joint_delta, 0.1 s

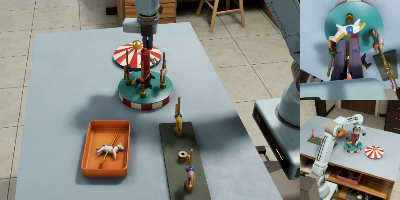R joints 16 27 1 85 -28 82 -109, 570 -147 972, -2 -5 -100, -95 31 1, 4. Torso joints 389. Camera 749 939 1622, -13 -77 -62, -99 17 0

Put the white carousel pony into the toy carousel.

R500502500506503490505496
